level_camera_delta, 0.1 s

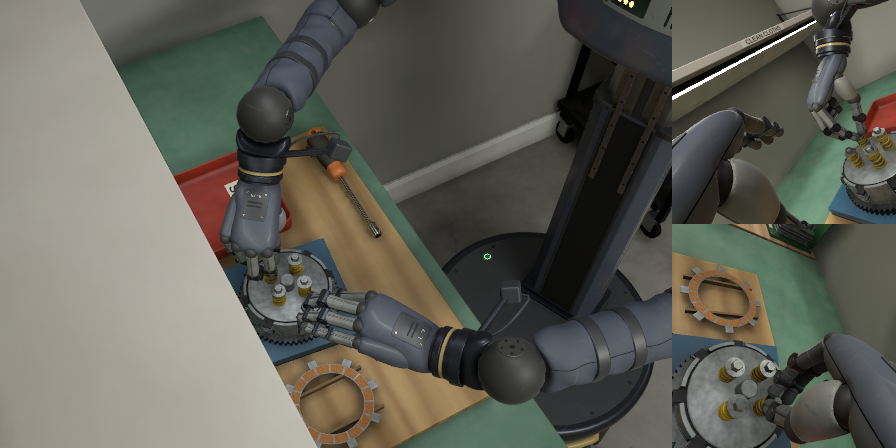R -97 1001 626, 0 100 1, -18 1 -98, 3, tips 22 38 124, 24 55 125, 6 56 126, -10 40 60, -21 40 54. L 14 932 488, -56 78 26, 71 62 -33, 96, tips 15 12 123, 21 -106 124, 4 -106 125, -13 -107 122, -28 -104 102. Base. Camera 1117, 0 82 57, 100 0 0

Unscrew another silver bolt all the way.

R501502499499444499497t493511496i499494498m500494497r500501498l501501499 L500500499 B500500500
